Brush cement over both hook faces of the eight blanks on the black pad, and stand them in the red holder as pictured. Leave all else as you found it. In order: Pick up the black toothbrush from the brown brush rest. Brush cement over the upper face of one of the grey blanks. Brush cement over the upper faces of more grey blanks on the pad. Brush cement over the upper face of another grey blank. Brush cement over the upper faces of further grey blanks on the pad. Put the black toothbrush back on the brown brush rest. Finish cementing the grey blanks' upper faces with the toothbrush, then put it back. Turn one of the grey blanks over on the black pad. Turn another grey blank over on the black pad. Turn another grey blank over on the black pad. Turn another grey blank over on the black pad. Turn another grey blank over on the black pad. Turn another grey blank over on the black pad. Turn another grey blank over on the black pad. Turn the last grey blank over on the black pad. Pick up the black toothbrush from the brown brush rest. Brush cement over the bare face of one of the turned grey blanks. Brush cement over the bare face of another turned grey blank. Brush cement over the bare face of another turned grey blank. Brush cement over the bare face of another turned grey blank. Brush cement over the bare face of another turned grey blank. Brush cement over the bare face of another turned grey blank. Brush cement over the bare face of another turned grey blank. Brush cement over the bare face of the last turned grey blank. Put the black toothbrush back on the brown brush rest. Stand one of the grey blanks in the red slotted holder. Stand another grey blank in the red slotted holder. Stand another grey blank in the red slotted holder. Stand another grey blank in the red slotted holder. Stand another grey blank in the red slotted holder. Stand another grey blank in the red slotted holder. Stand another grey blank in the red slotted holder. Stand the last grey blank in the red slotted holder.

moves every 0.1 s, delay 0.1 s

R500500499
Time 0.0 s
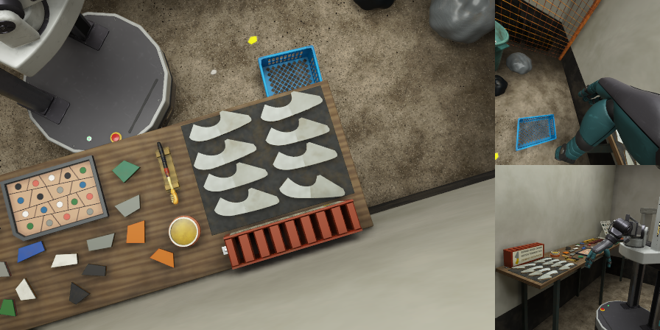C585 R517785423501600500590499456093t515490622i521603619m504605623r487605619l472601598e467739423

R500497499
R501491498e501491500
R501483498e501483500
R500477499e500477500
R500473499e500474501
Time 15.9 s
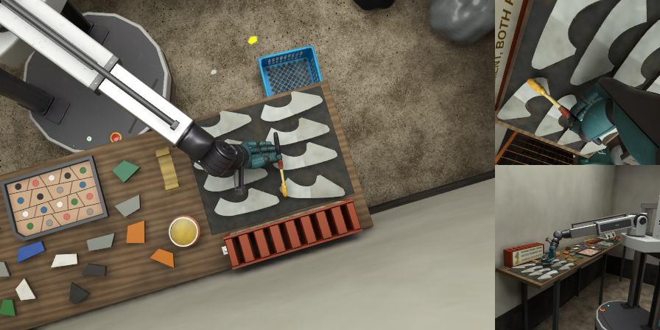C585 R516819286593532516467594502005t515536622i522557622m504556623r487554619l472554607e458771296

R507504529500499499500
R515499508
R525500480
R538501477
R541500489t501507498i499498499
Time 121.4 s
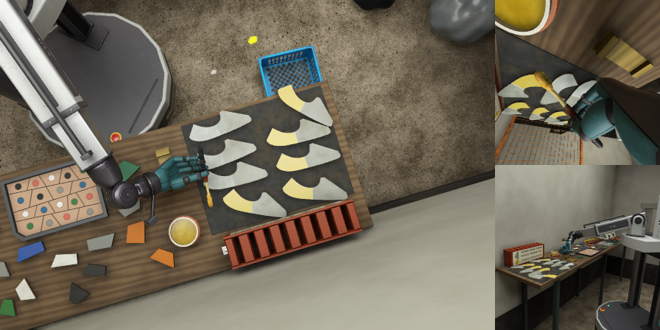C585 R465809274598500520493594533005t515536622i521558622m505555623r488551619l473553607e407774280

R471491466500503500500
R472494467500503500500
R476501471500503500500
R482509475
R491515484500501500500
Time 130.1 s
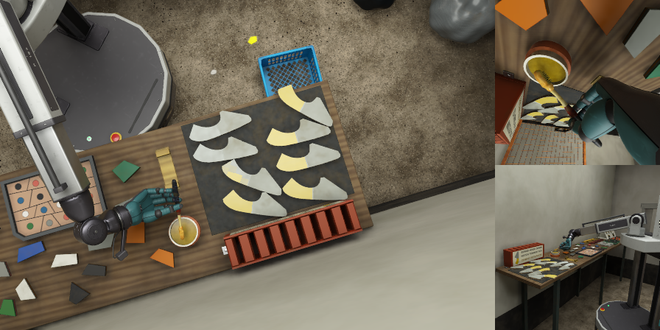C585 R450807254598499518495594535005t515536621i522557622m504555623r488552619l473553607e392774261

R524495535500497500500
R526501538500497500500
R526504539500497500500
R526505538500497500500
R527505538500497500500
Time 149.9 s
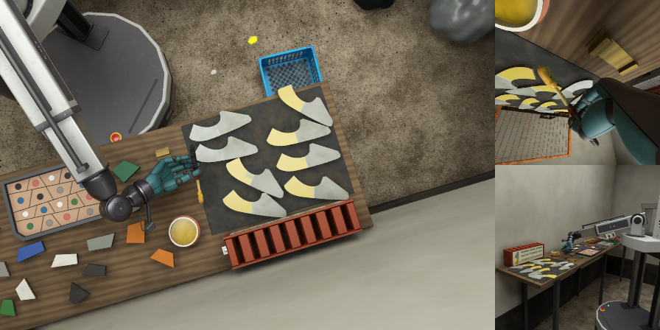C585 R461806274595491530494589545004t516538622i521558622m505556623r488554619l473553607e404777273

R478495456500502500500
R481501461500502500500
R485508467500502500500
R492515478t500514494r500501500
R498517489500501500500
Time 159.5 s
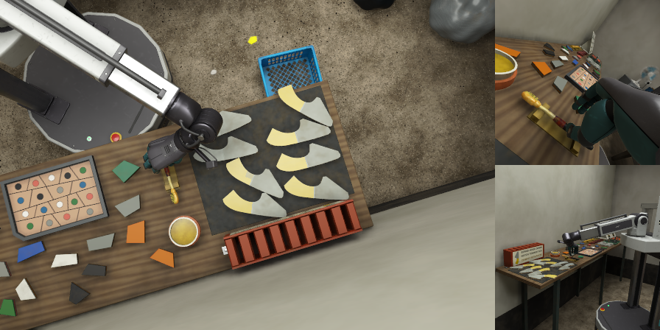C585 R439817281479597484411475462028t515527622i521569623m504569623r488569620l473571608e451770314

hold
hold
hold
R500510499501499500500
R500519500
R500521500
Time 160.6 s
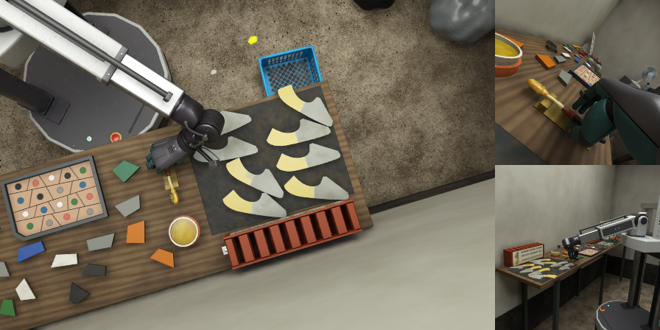C585 R439826281478596483412473462028t515527622i521569623m504569623r488569620l473571608e452779315

hold
hold
Rt500503500i500495499m500497500r500496500l500498500
Rt500504500i500493499m500495500r500494500l500496500
Rt500504500i500495500r500494500
Rt500504500m500495500r500494500l500497500
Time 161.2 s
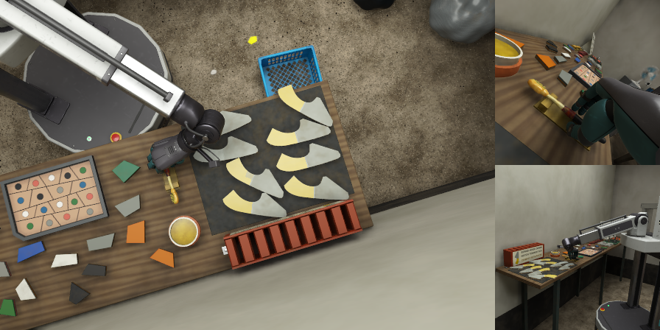C585 R439826281478596483412473462020t515529622i521563622m504566623r488565620l473569608e452779315

Rt500504500i500498500m500495500r500494500l500495500
Ri500496499m500495500r500494500l500495500
Rt500504500i500495499m500495500r500494500l500494500
Rt500504500i500498499m500495500r500494500l500494500
Rt500501500i500502500m500495500r500495500l500493499
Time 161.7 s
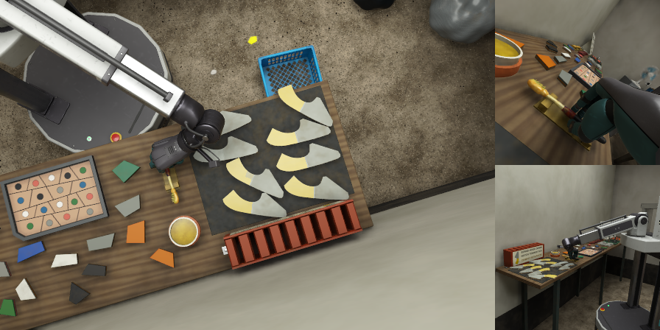C585 R439826281478596483412473462010t515534622i521559622m504558623r488556620l472561608e452779315

Rt500499500i500505501m500495500r500499499l500493499
Rt500504499i500503501m500500499r500501499l500499500
Rt501511497i500498500m500499499
Rt502517494i499493498m501498498
Ri499493498m501495497r500498499
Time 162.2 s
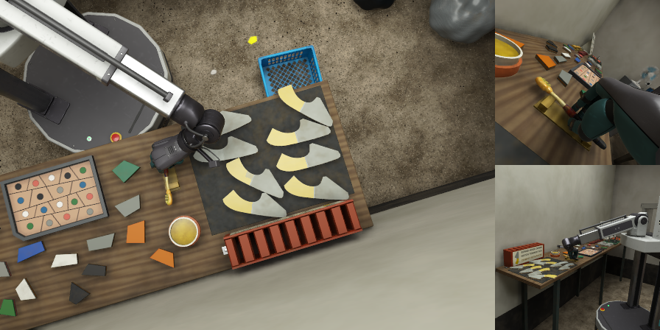C585 R439826281478596483412473462008t516537622i521562623m504557623r487555619l472557607e452778315

R500496499t501513495i500492498m501492497l500499500
R500487499501500498500r500499500
R499480499502501494500t500513495
R499476498504503489500
R500478495505504486500
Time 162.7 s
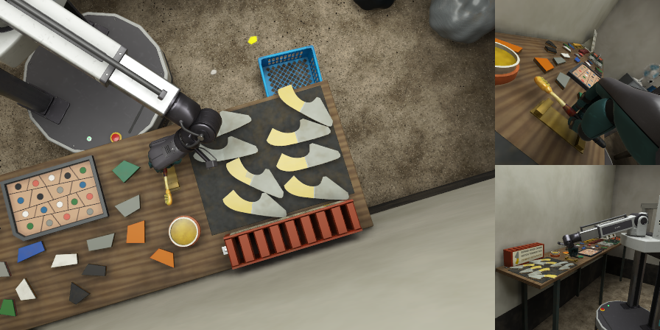C585 R439820281484598486410479462006t516538621i521561622m504556623r487554619l472556607e450773315

R501484493506504484500
R501488491506504484500
R502491490506504484500
R502493490506505484500
R502495490506505484500
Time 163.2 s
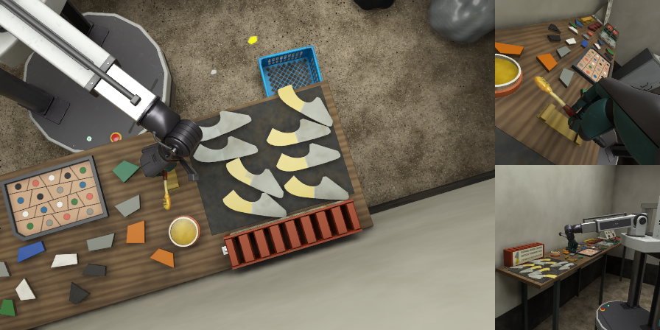C585 R440813277512599497406511469006t516538621i521561622m504556623r487554619l472556607e440757307

R502495490506504484500
R502495490507504484500
R502495490507504484500
R502495489506504483500
R502496489506505484500
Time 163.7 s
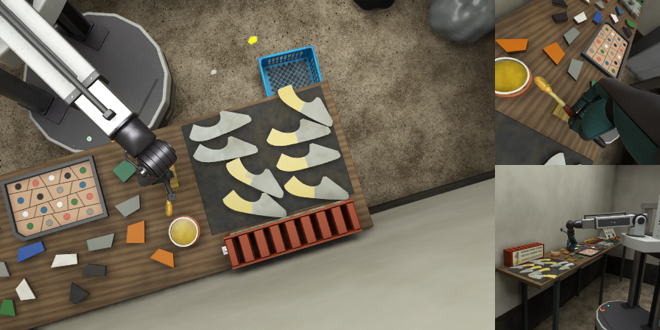C585 R442809272542591507412542480006t516538621i521561622m504556623r487554619l472556607e429750296

R502497489506505484500
R503497489506504484500
R503498489506504484500
R503499489506504484500
R503499489506505484500t499513495m500492496r500499499
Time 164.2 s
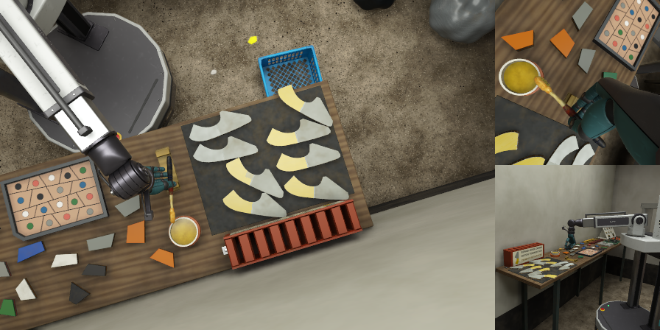C585 R444807267568572511428569493006t516538621i521561622m504556623r487554619l472556607e416749287

R504499489506505484500
R504500489506504484500
R504501488506504484500
R504501489506504484500
R504500491505504486500
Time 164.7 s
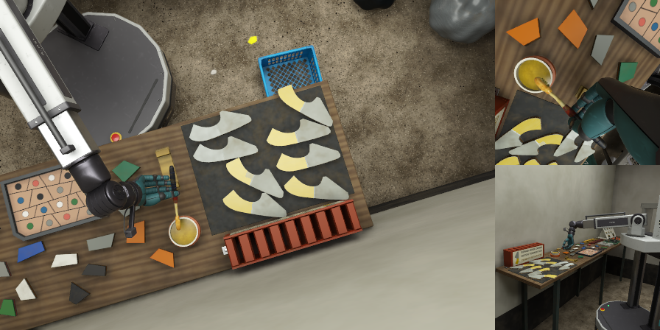C585 R447806260589544512455589509006t516538622i521561622m504556623r487553618l472556607e403755277

R503500493503503490500
R501500495502502494500
R501500498
hold
hold
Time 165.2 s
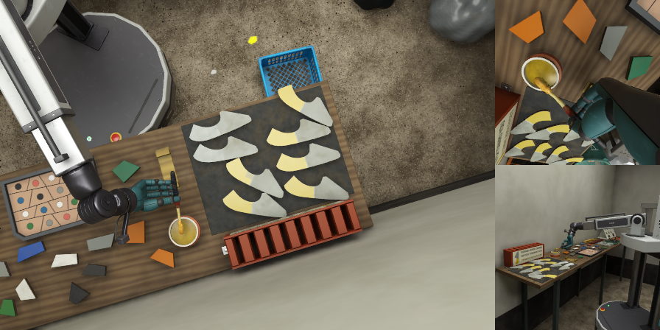C585 R448806258593534510464592514006t516538622i521561622m504556623r487553618l472556607e400758274

hold
R501509497497499500500
R501518494493498501500
R502521493492498501500
R502519494493499501500
R501511496
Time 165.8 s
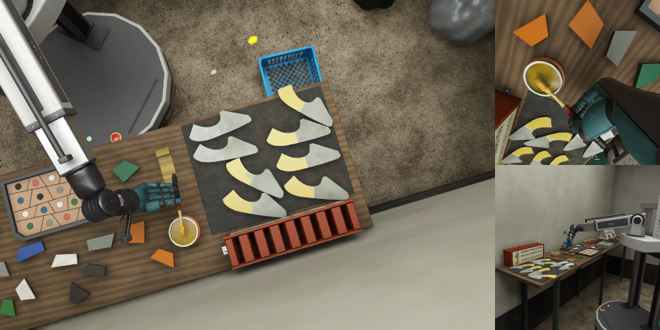C585 R448812256593536510464593506006t516538622i521561622m504556623r487553618l472556607e400763275

hold
hold
hold
R501490502t498513495i499494499
R503481506499500500500
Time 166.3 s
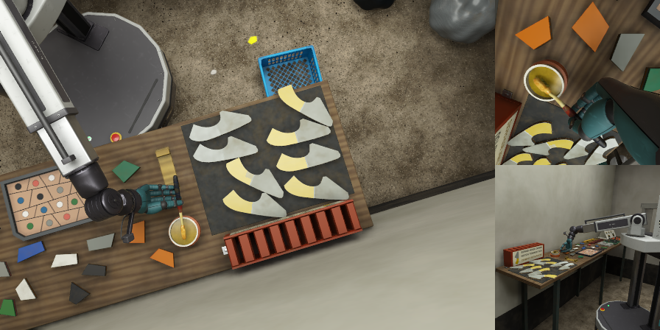C585 R449814255593537509463593502006t516537622i521561622m504556623r487553618l472556607e401765275

R514483517499499500500
R525490528499498500500
R532498535499497500500
R534502537499497499500
R535505537499497499500
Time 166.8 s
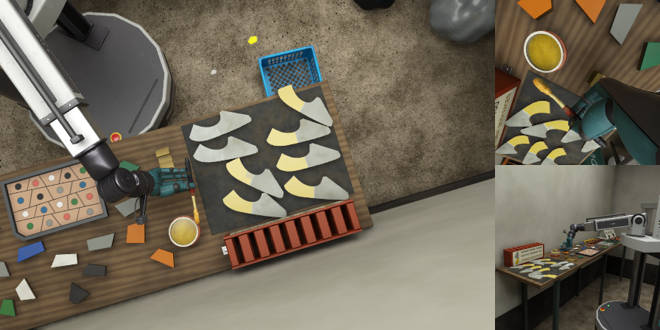C585 R460808268592537511463593499006t515537622i521560622m504556623r487553618l472556607e408759285

R535505537499497500500
R535505537499497500500
R534506536
R533509534499498500500
R531511532
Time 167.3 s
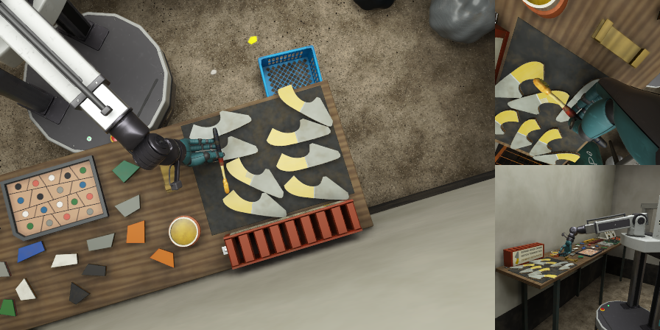C585 R478811289592537514464593496006t515537622i521560622m504556623r487553618l472556607e423761302

R525511526
R517510517
R508506508
hold
hold
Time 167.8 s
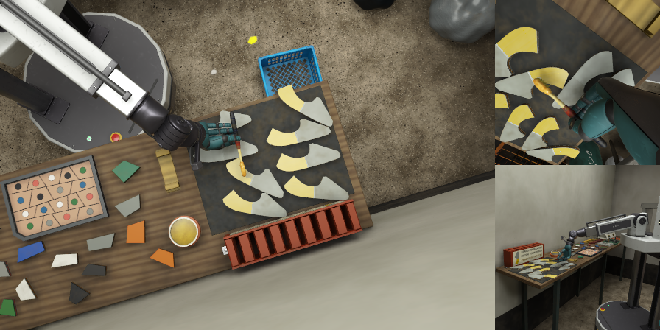C585 R488816299592537514464593495006t515537622i521560622m504556623r487553618l472556607e432765311

R500500499
R501502499
R500510499501500500500
R502518498502500500500
R514514491502500500500
R523505486
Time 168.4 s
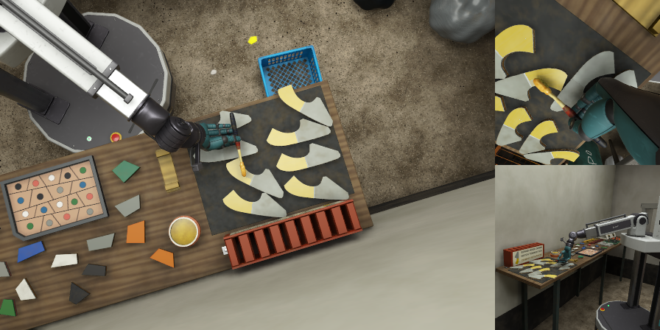C585 R488820299592536515464593496006t515537622i521560622m504556623r487553618l472556607e433769310

R503501498i500497499
R480500511
R495499503
R519500489
R504501497
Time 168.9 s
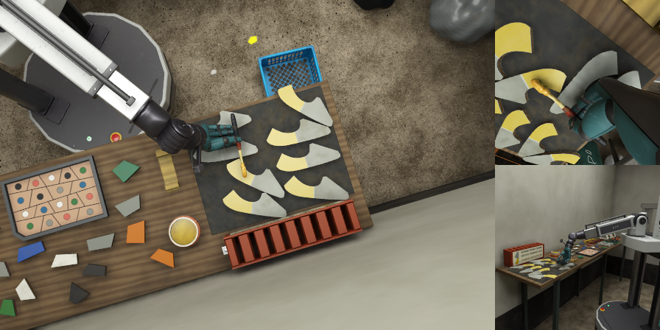C585 R490821298592536515464593497006t514537622i521560622m504556623r487554619l472556607e434770309

R477500513
R476499514
R491500505
hold
hold
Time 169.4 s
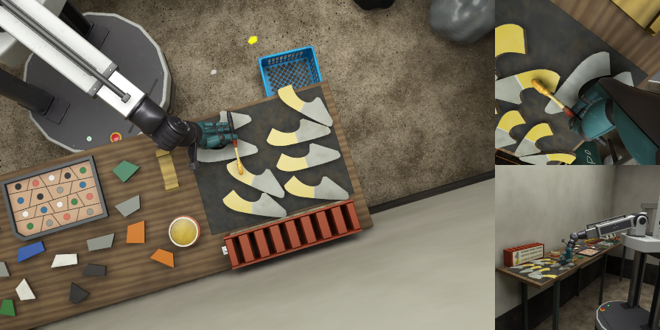C585 R486821301592536515464593497006t514537622i521560622m504556623r487554619l472556607e430770312

R500493499
R500484499
R500476499
R501472500
R501476500t501514494
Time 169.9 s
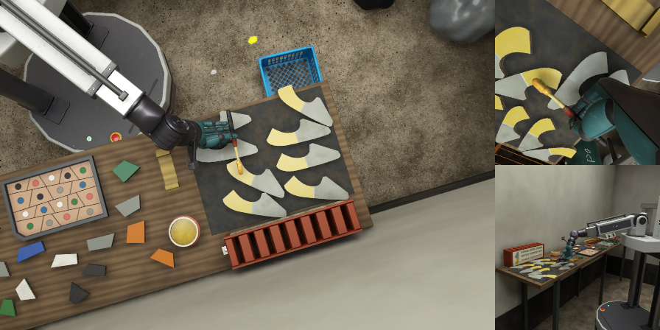C585 R486815300592536515464593497006t514537622i521560622m504556623r487554619l472556607e430765312

R501482499
R501490499
hold
hold
B499501500
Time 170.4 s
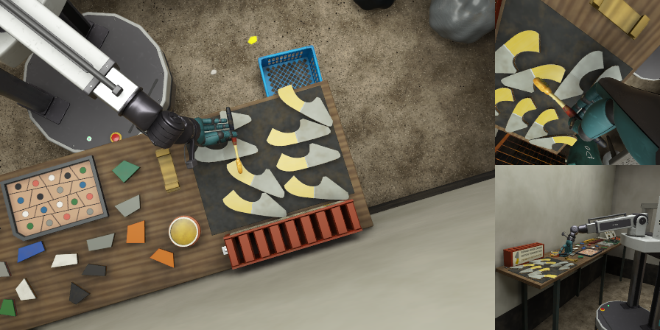C585 R486807300592536515464593497006t515537622i521560622m504556623r487554618l472556607e430758312

B495505500
B486512500
B476520500
Rt499513495i500495499m501492496 B469526501
B465530501
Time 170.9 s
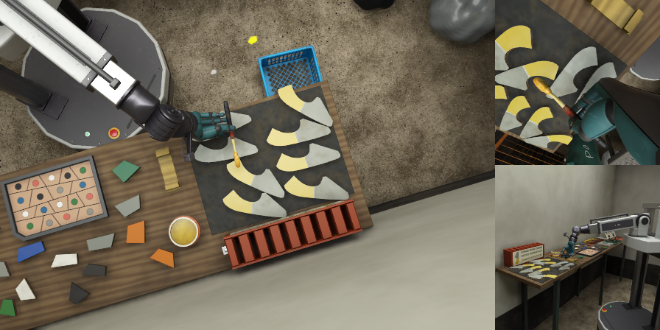C585 R482807309592536516464593497006t515537622i521560622m504556623r487554618l472556607e425758324

B463532500
B464531500
B468527500
B475521500
B484514500
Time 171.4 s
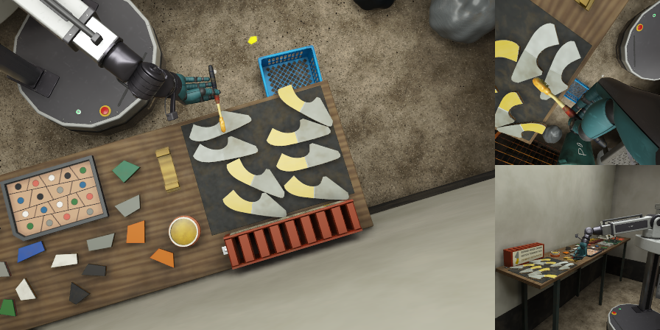C585 R473806331592536516464593497006t515537622i521560622m504556623r487554618l472556607e417758342

hold
hold
hold
hold
R499499499
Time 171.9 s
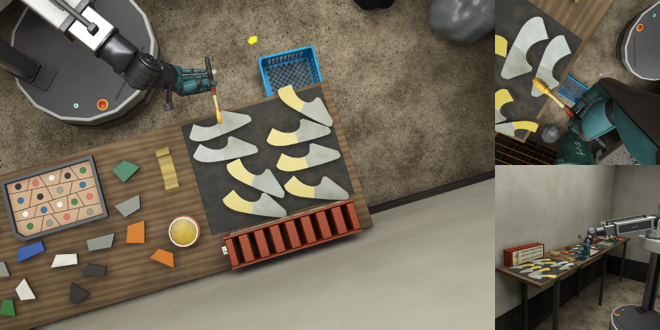C585 R472807335592536516464593497006t515537622i521560622m504556623r487554618l472556607e416758347

R497500489
R494501477501501500500
R491501464
R488500455501502500500
R486500451502502500500
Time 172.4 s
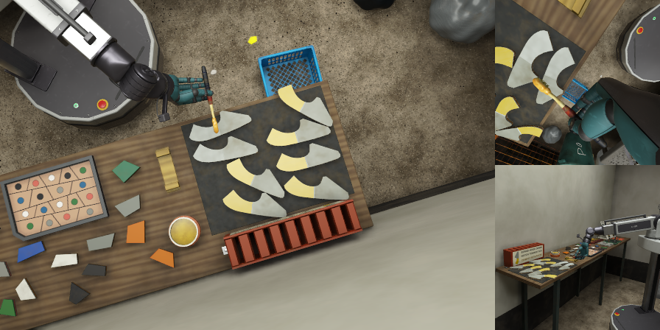C585 R469807326592536515464593498006t515537622i521560622m504556623r487554618l472556607e414758339

R486500450502502500500
R486500449501502500500
R486500449501502501500
R486500449501503501500
R486501449501503500500
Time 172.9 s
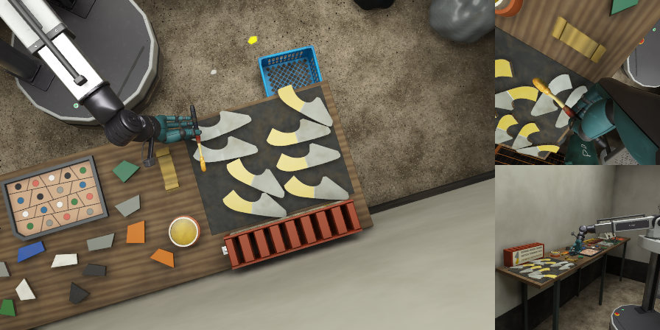C585 R460807296592536513463593503006t515537622i521560622m504556623r487554618l472556607e408759310

R486501449501502500500
R485500449501502500500
R486500450501502500500
R487502452501502500500
R488507456501502501500t500513495i500496499r501498499
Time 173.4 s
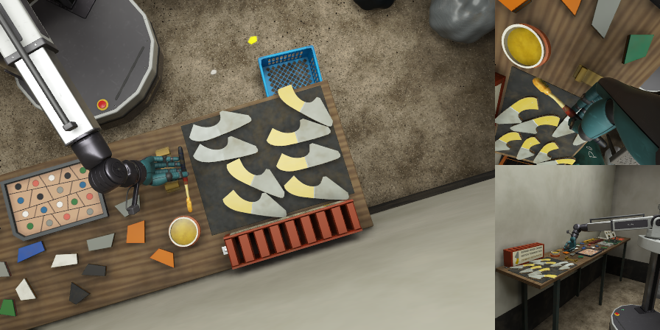C585 R452807268593536511464593506006t515537622i521560622m504556623r487554618l472556607e402760284

R491513464501502501500
R496517477
R499518488500501500500
R500512496r499500500
hold
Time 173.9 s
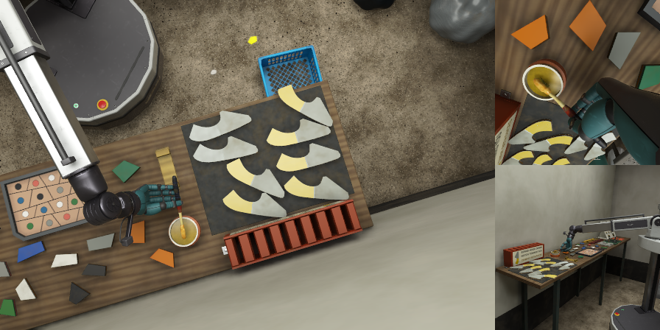C585 R448814255593536510463593508006t515537622i521560622m504556623r488553618l472556607e401766273

hold
hold
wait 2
R501500501
Ri500498500r501498499
hold
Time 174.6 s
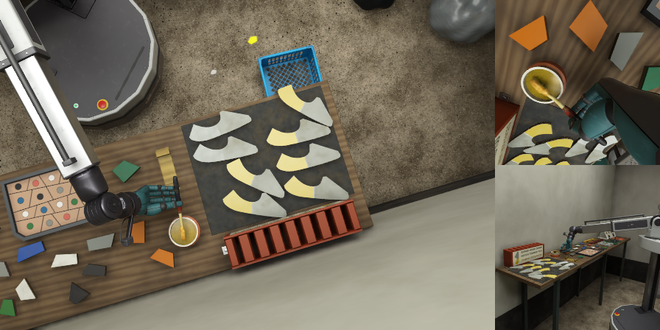C585 R448815255593536509463593508006t515537622i521559622m504556623r487554618l472556607e401766274

hold
R501491502
R501482506
R503483520500499500500
R505489534499498500500
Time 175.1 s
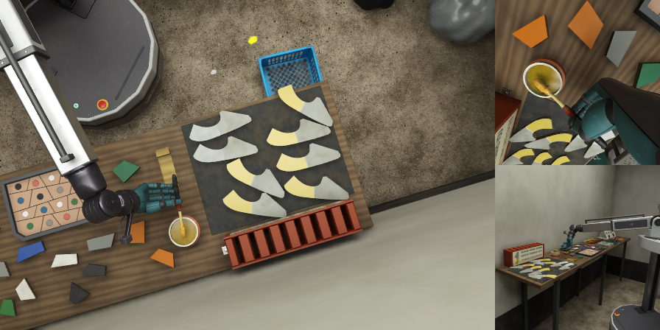C585 R448810257593536509463593508006t515537622i521560622m504556623r488553618l472556607e401763275

R507496544498497500500
R508501548498497499500
R508505548499497499500
R508506548499497500500
R507506547498497500500i500496499r500501500
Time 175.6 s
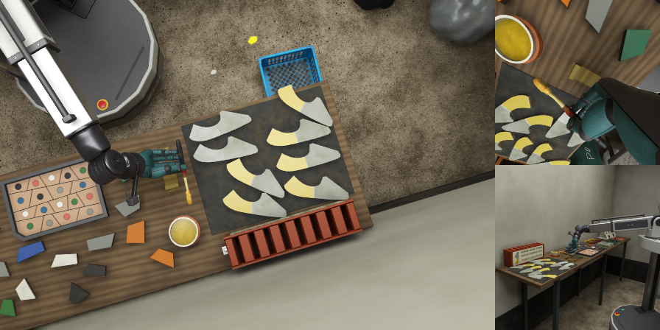C585 R452810281593536512464593504006t515537622i521560622m504556623r488553618l472556607e402761296

R507506547498497500500
R508509545
R508512542500498500500r500502501
R506511531
R504509521
